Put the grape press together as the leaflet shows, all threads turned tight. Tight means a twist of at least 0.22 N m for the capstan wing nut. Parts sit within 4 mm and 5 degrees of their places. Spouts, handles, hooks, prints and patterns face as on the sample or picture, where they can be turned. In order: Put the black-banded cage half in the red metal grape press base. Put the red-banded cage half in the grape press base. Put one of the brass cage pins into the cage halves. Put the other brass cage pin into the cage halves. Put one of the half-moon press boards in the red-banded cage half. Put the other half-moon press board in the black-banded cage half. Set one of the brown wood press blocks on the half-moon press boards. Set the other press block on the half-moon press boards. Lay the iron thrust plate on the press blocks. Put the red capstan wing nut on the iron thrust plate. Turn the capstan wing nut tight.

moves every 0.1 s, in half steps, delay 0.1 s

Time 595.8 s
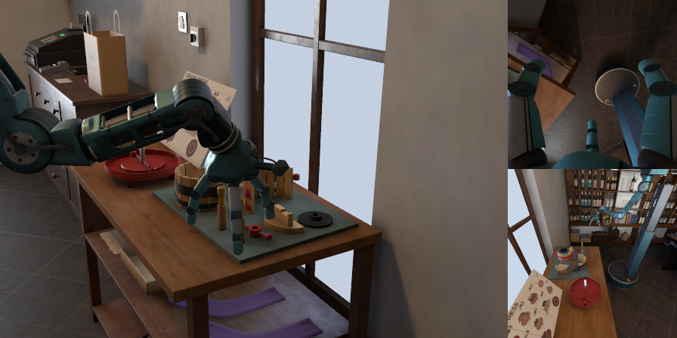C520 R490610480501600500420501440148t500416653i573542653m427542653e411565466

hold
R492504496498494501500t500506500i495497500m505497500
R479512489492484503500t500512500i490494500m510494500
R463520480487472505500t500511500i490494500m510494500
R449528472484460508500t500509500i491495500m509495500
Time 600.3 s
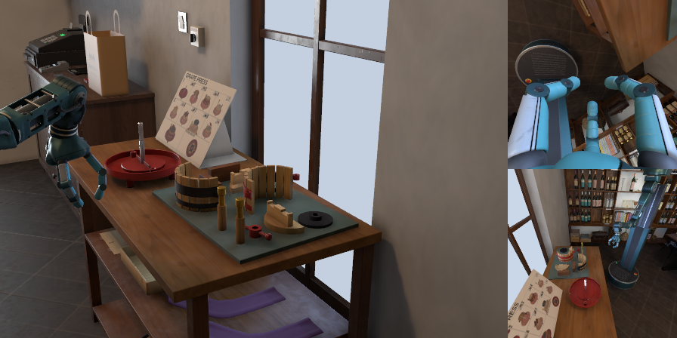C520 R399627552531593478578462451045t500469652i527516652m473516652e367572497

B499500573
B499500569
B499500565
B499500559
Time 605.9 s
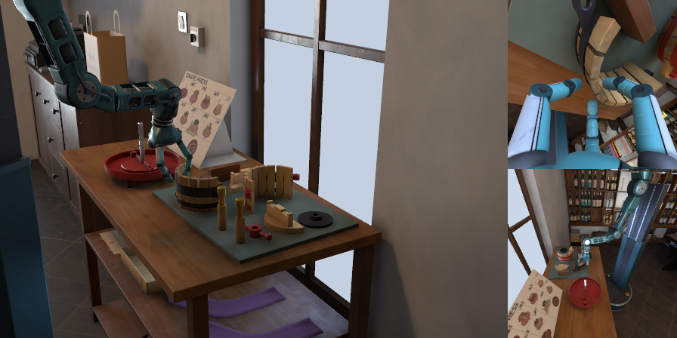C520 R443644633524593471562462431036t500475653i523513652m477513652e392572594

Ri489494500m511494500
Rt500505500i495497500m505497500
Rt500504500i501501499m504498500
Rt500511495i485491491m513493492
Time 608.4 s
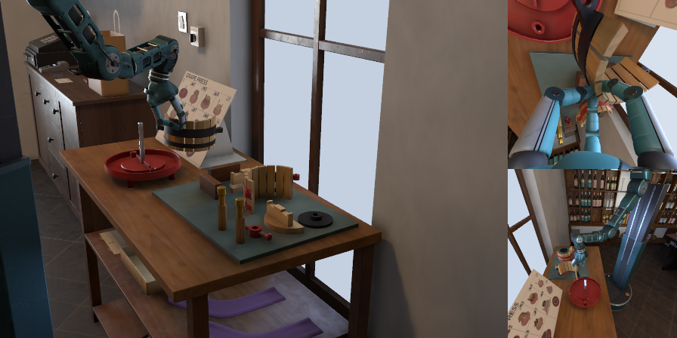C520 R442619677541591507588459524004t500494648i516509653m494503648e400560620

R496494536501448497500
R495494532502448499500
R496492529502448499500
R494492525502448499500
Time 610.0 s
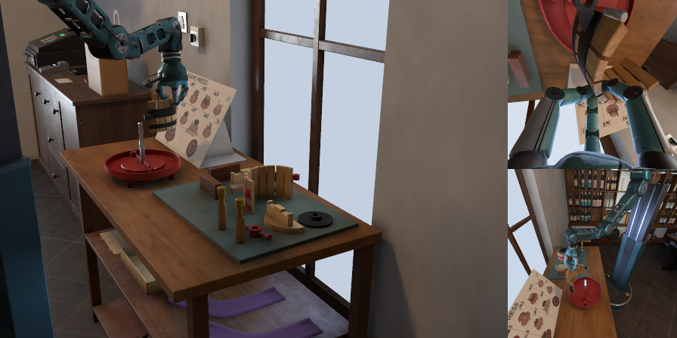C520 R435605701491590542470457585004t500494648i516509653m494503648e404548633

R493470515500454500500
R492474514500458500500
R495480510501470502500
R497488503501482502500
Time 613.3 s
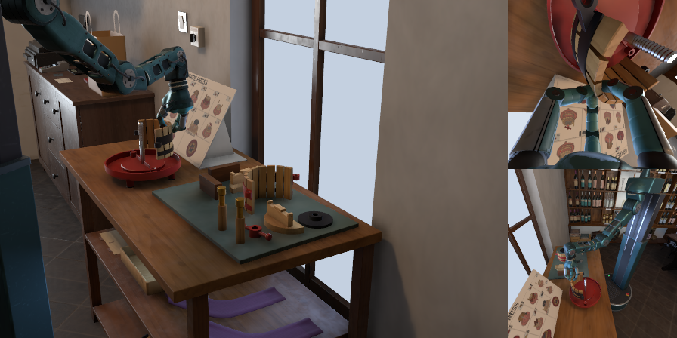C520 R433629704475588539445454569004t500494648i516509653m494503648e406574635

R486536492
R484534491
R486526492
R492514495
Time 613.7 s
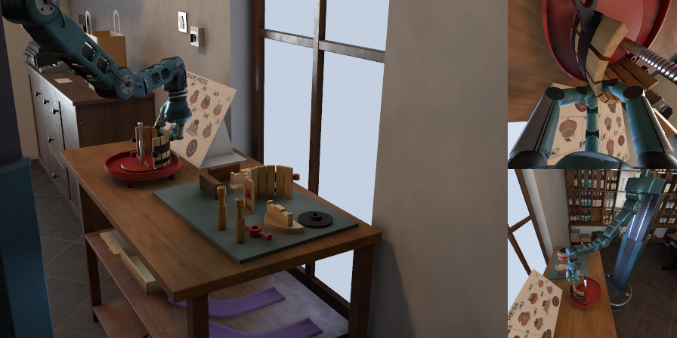C520 R431636702474588540445452569004t500494648i516509653m494503648e405576633

R496506495
hold
hold
R500498500501500502500
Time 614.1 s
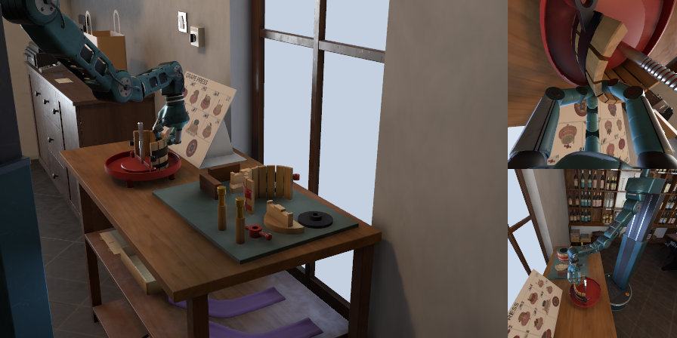C520 R429639702474588540445452569004t500494648i516509653m494503648e404578632

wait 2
R499500498t500518487i463479470m525486477
R497500499t500510493i472484480m517490486
R497500497500500500500t500494501i490494493m499500498
Rt500489504i498499499m491505503
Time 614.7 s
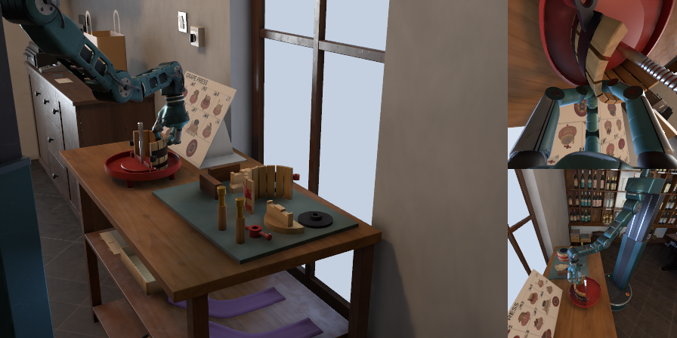C520 R429639701473588540445452569004t500494648i516509653m494503648e404578632

R497500499t500483505i505503500m485508505
Rt500480504i509505500m482511505
Rt500484502i509505500m488507502
Rt500495500i504502500m495503500
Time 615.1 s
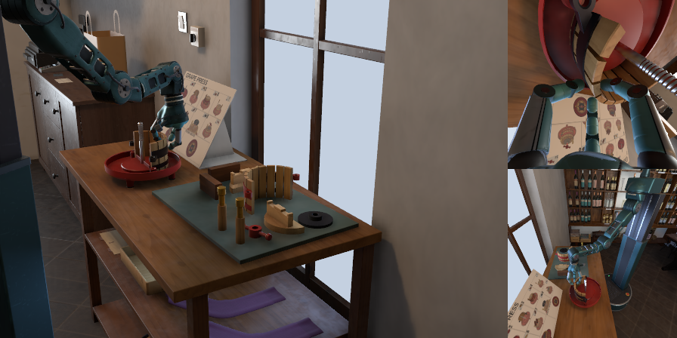C520 R429639701474588540445452569038t500471653i523513652m477513653e404578632

Rt500502500
R500498500
R500488500m501500500
R500474500
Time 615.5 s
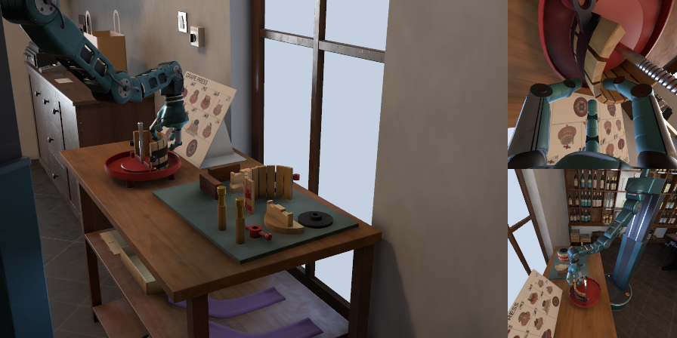C520 R429638701473588540445452569038t500473653i524514652m476514652e404578632

R499462498
R506454498499500498500
R534458488495500493500
R566468476491500488500t500497500i502501500m497501500
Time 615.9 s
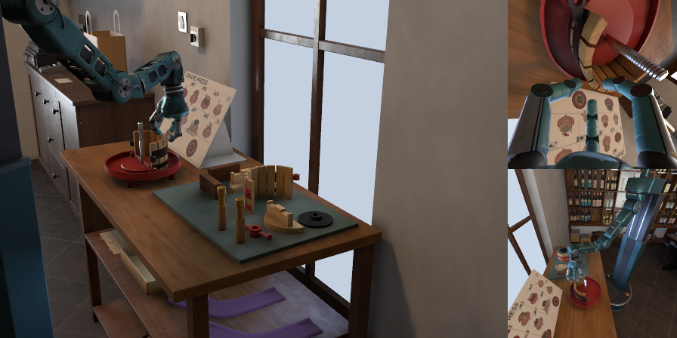C520 R430630701475588540445453569037t500473653i524514652m477513652e404578632

R588482466488500485500t500496500i503502500m496502500
R593494457487498481500
R590500450487498481500
R585502441487498481500
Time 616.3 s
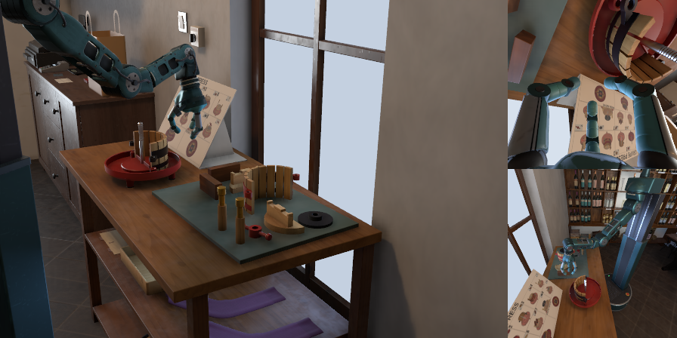C520 R452627691487594530439468572045t500469653i527515652m473515652e412574632

R579504431486498480500
R572508424486498480500
R567512420487498481500
R561514418487500483500
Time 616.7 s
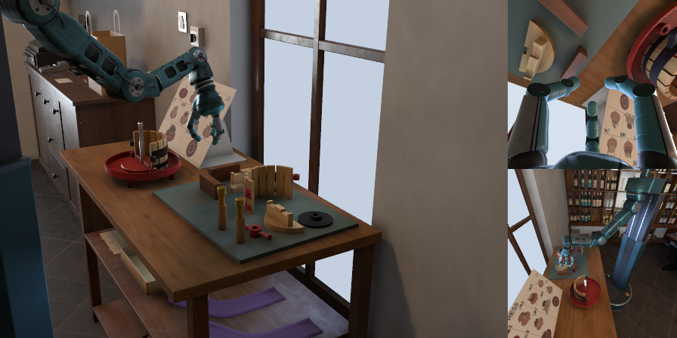C520 R468628675500598521434484574045t500469653i527515652m473516652e415577625

R561516418485500482500
R561514418485498482500
R565514421485498482500
R566514425485498482500
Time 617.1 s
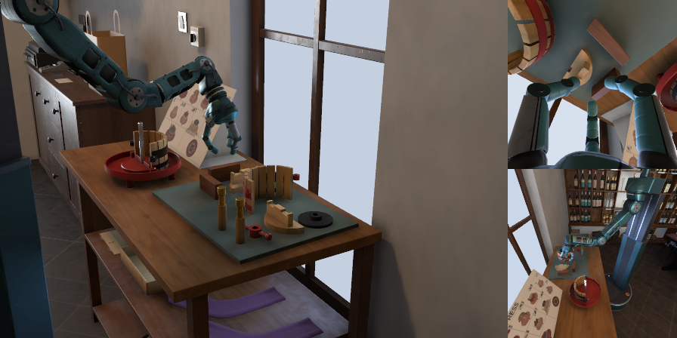C520 R483632656512599510432501574045t500469653i527515652m473516652e416582618

R564512432485498482500
R558510443486498486500
R541508460490500489500
R523504477
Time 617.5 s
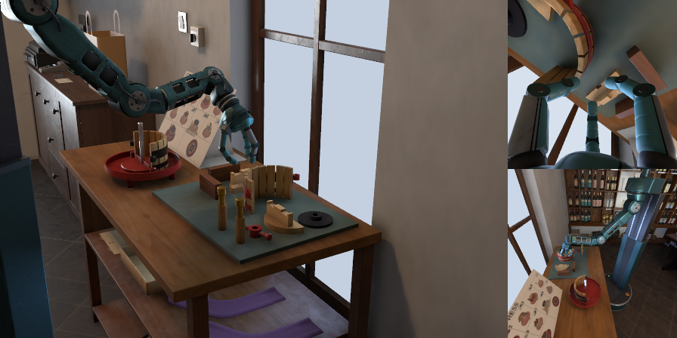C520 R495634644522597501432515572045t500469653i527515652m473516652e419582614

R509502490497500497500
R503500497
hold
hold
R504522500499500498500
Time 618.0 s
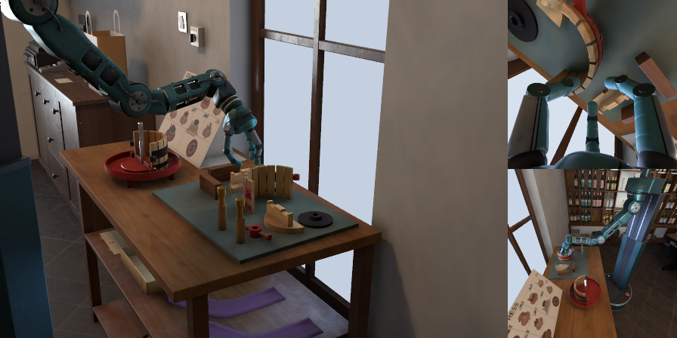C520 R497634642524597500432517572045t500469653i527515652m473516652e420582614

R511544500t500502500i498499500m502499500
R511548500499498498500t500506498i494497498m506497498
R511538500t500502500i498499500m501499500
R506522500
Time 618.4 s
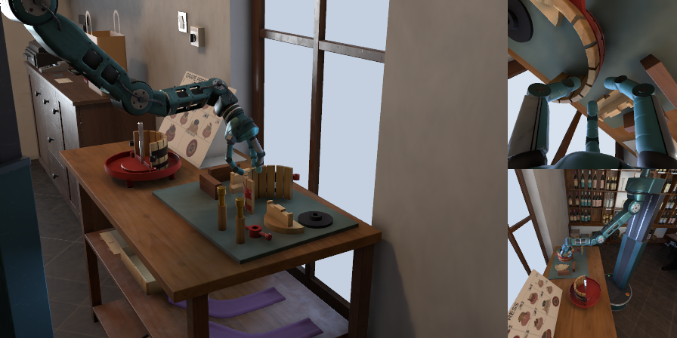C520 R498642642525597499432518571041t500471652i525514652m475515652e421581614

Rm499501501
R500500500
Rt500503500i498499500m502499500
Rt500509500i493496500m507496500
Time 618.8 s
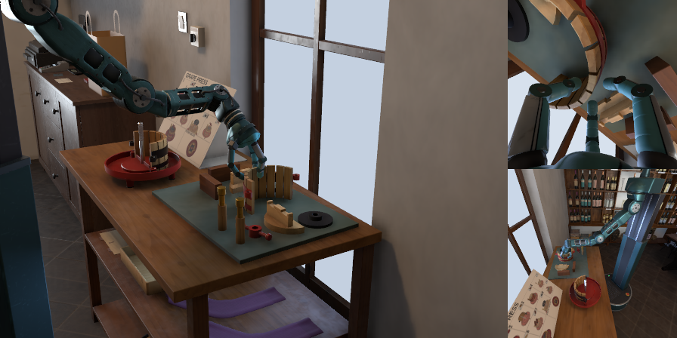C520 R499644642525597499432518571040t500471653i524514652m475514652e422580615

Rt500513500i490494500m510494500
Rt500513500i490494500m510494500
Rt500506500i496497500m509495500
Rt500499499i498499500m505497500
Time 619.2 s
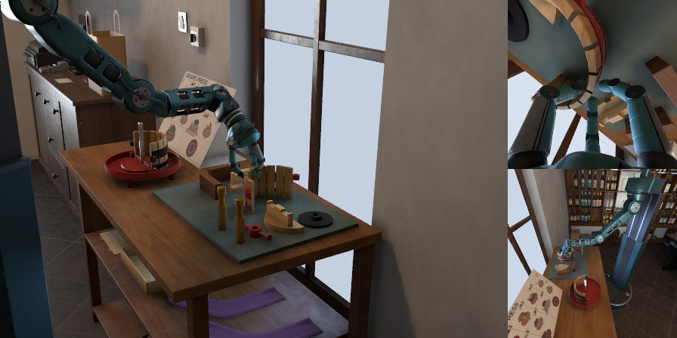C520 R499644642525597499432518571020t500483653i516509653m484509653e422580615

Rt500508496i493496496m506497496
Rt500520490i480488487m517490488
Rt500529483i471483477m527484478
Rt500533479i469482475m529483476
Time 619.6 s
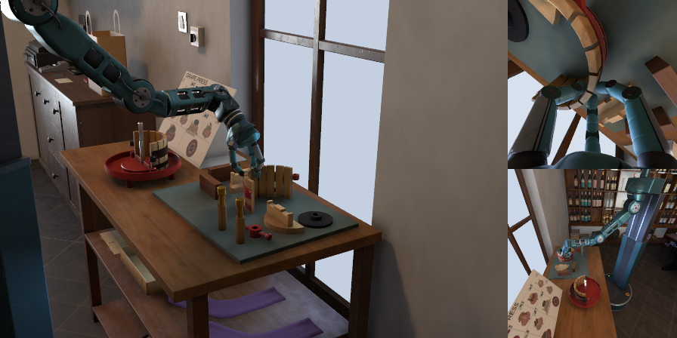C520 R499645642525597499432518571009t500483653i510506650m491505650e422580615

Rt500536477i474484479m525485479
Rt500535478i477485481m522486481
R500496500i478485482m521486482
R500480500i479485482m520486482
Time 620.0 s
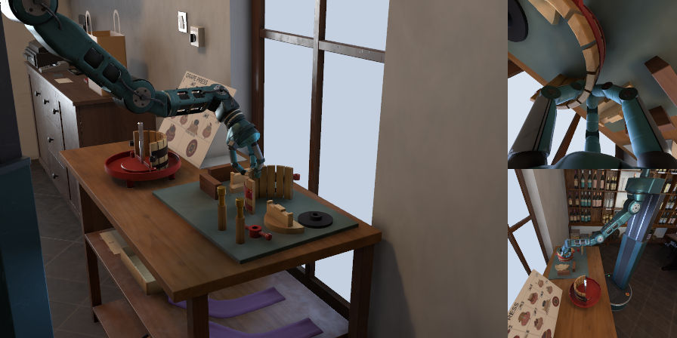C520 R499644642524597500432517571005t500482654i507504648m494503648e422580615

R496462501t500534479i480485483m519486483
R473446508499490498500i481485484m518485484
R445440514497480499500t500533479i483485485m516486485
R422444520496472500500i484485486m515486487
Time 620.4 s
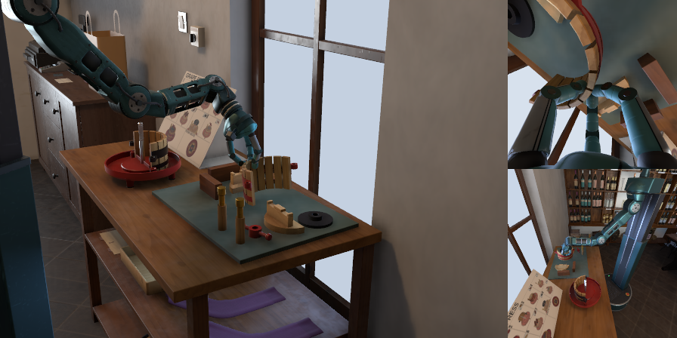C520 R495636643525597501429518568004t500482654i506503648m494503648e419583613

R409450525496466500500t500533480i485485487m515485487
R405450526497462499500i486485487m514485487
R412446526500462500500i486484487m513485488
R413444525500464500500i487484488m513485488
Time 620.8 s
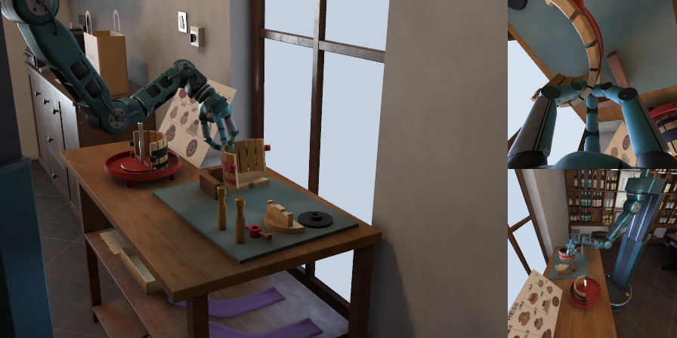C520 R476625649524597505414519547004t500482654i506503648m494503648e405592609

R415440523502464499500i487484488m512485489
R417436522503464501500i488484489m511485489
R419432523504464500500i489484489m511485490
R421430523506464500500i489484489m510485490
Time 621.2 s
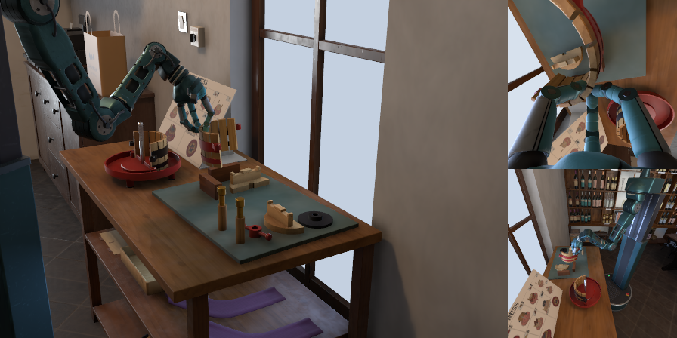C520 R458612654522597513404518523004t500482654i506503649m494503648e397596606

R421430523506464500500t500533479i490484489m509484490
R419434523508464499500i491484490m509484490
R418436526508464497500i491484490m508484491
R415440529508466497500i491484490m508484490
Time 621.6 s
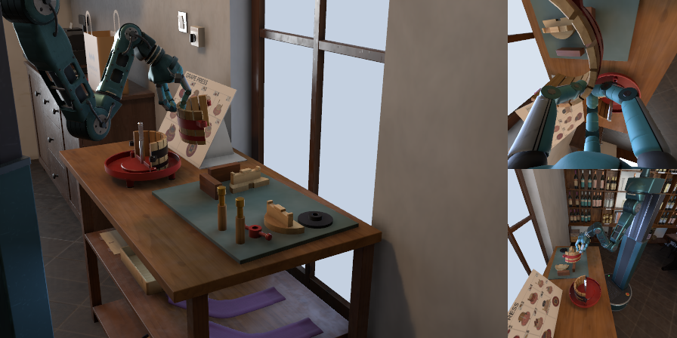C520 R440598659518596524402519498004t500482654i506504649m494503648e393597608

R410448533508466497500t500534478i491483490m508484490
R406464535506466498500i492483491m508483491
R403480538504468499500i492483490m507483491
R404504542502472499500t500534477i492483490m507483491
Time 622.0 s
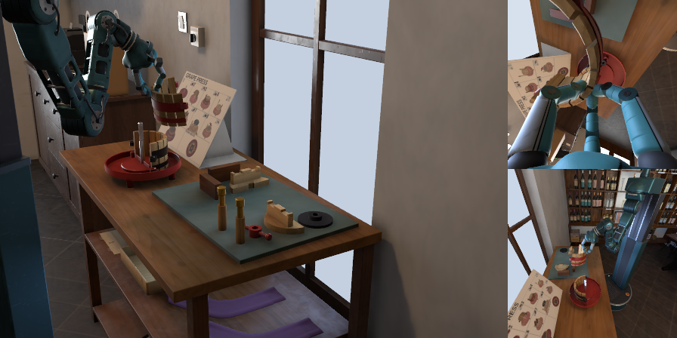C520 R420588665512594531406521474004t500482654i506504649m494503648e388596613

R408526540499476498500i493483491m507483491
R416546537497482499500t500535477i493482491m506482491
R422558537496486500500t500536476i492482491m507482491
R428568537494490500500t500536475i492481490m507482490
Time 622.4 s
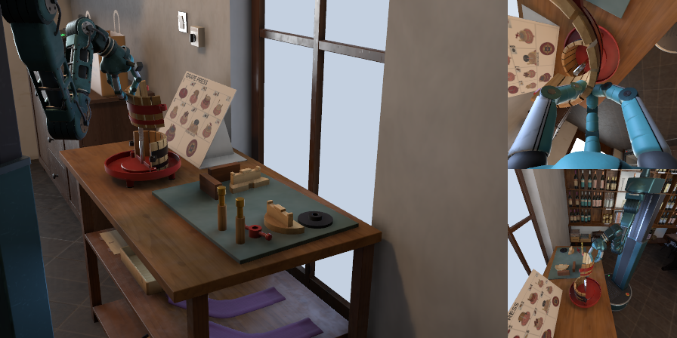C520 R399597675508595531412521458004t500482654i506504648m494503648e377598609

R434574535492492501500i493481490m507482491
R440578533492492501500i493481490m507482491
R447580530494494500500i493481491m507482491
R470578522496496500500i493481491m507482491
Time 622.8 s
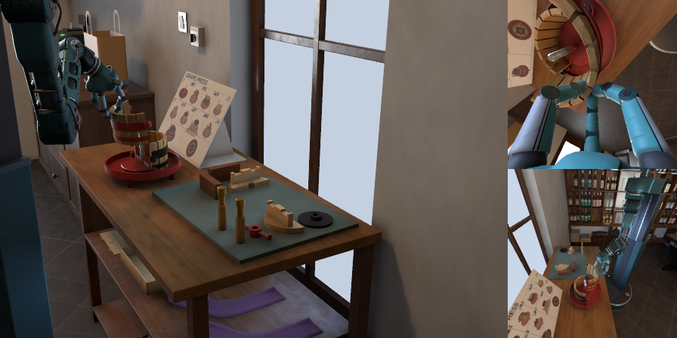C520 R385615682506597525414518451004t500482653i506504648m494503648e372600605

R495574515t500537474i493481490m507481490
R507554508i493481490m507481491
R508530504i493481491m507482491
R504512500i493481491m507482491
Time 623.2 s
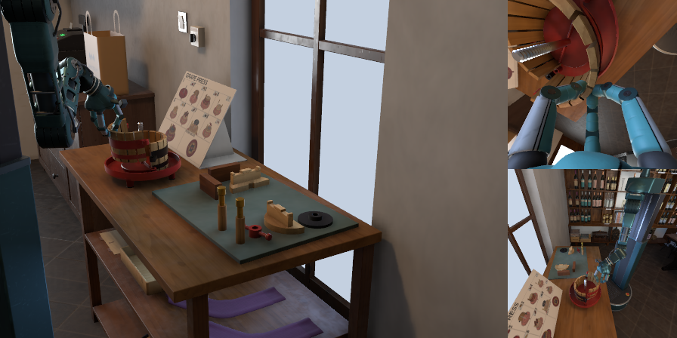C520 R385627684506597524415517450004t500482653i506504649m494503648e372601602

R502504499i493481491m507482491
Ri493481491m507482491
Ri493481491m506482491
Rt500536475i493481491m506482491
Ri493481491m506482491
Ri493481491m506482491
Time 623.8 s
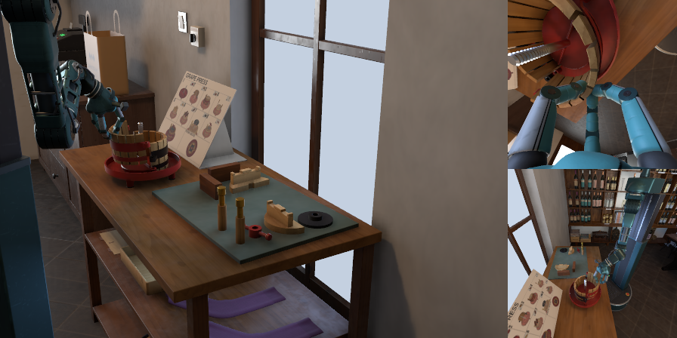C520 R385628685506597524415517451004t500482653i506504649m494503648e373601601

Ri493481491m506482491
R500496500498500501500i493481491m506482491
R501492502495500504500i493481491m506482491
R503490501492500507500i493481491m506482491
R504490500492500507500i493481491m506482491
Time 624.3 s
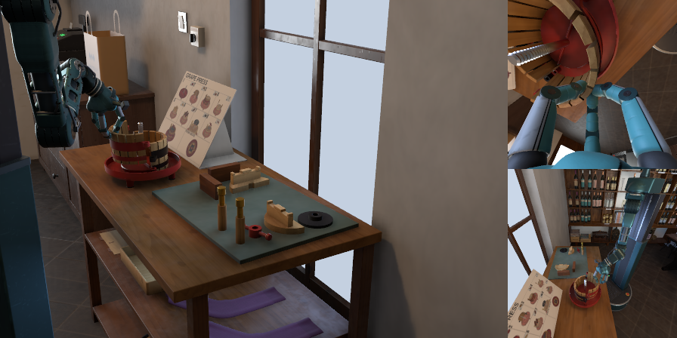C520 R385627685502598520414513450004t500482653i506504649m494503648e373600604

R505502502493500505500i493481491m506482491
R508522505495500504500i493481490m507482491
R513532506i493481490m507482491
R515532507i493481490m507482491
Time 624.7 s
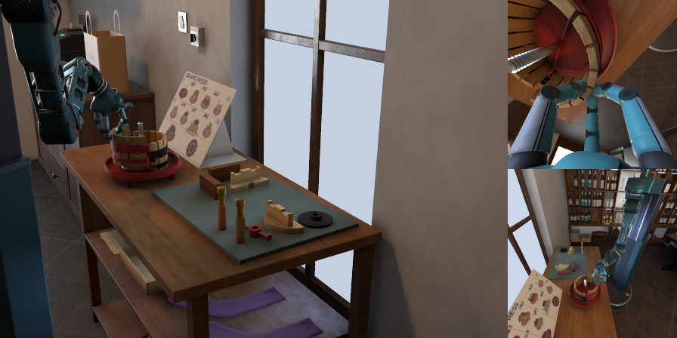C520 R387630686499599516414508450004t500482653i506504649m494503648e374599606

R513526506t500537474i493481491m507482491
R510518505i493481491m507482491
R507508502i493481491m507482491
R503502501i493481491m507482491
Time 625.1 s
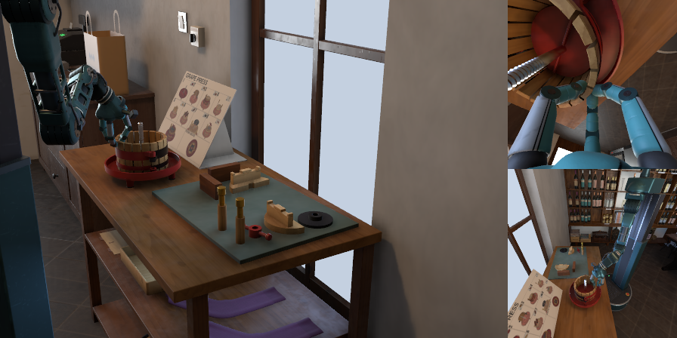C520 R389636687499599516414508450004t500482653i506504649m494503648e375600605

Ri493481490m507482491
Ri493481491m507482491
Ri493481491m507482491
Ri493481491m507482491
Ri493481491m507482491
R500500500t500520489i495493496m505493496
R502500499t500501500i499500500m501500500
R503498501t500499500i501500500m499500500
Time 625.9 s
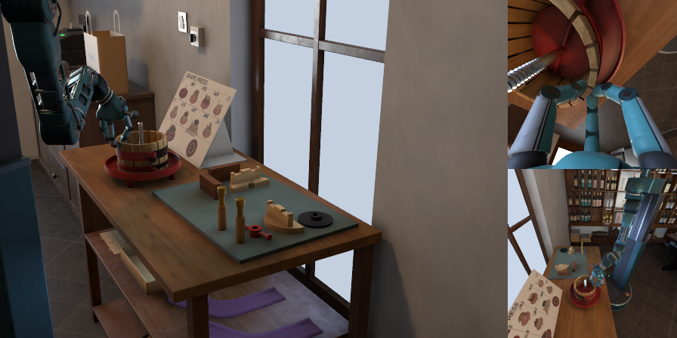C520 R389636687499599517414508450005t500482654i506504649m494503648e375600605

R503500501t500499500i501501500m499501500
R503500501t500501499i500500499m500500499
Rt500500499i500500499m500500499
Rt500495499i508504501m493504501
Rt500490499i515509503m485509503
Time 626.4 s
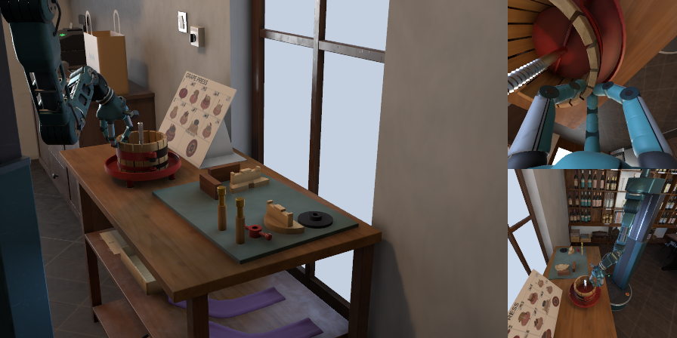C520 R390636687499599517414508450009t500480654i508505649m492504649e375600606

Rt500493499i518510503m482510503
Rt500498499i510506502m490506502
Rt500501500i503502501m497502501
hold
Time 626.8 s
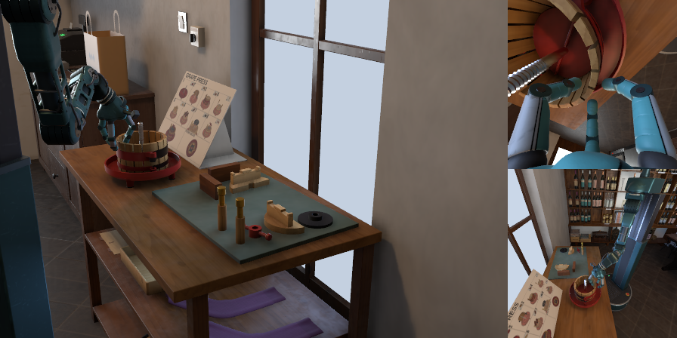C520 R390636687499599517414508450039t500472652i524514652m476514651e375600606

hold
hold
R500484500
R500454500
R513440484500502500500
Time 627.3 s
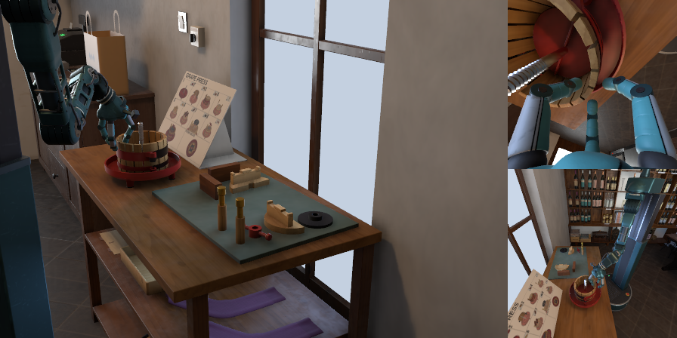C520 R390633687499599517414508450037t500473653i524514652m477513652e375599607

R536450459500508500500
R555472435499516498500t500499500i501501500m499501501
R567486422499518498500
R573496415499520498500
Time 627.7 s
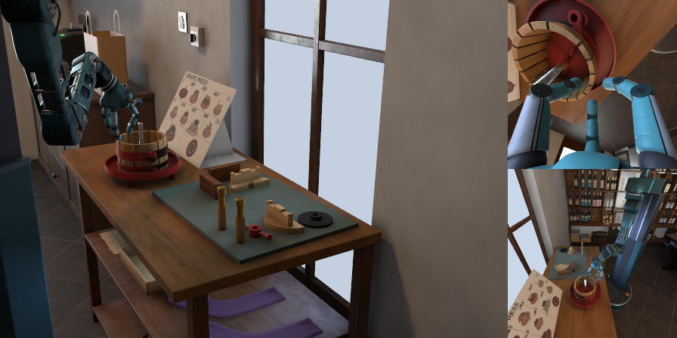C520 R397624680501598517411509455038t500473653i524514652m477513652e377600604

R573500415499520498500
R571502416499520498500
R571502416501520497500
R573502415501520497500
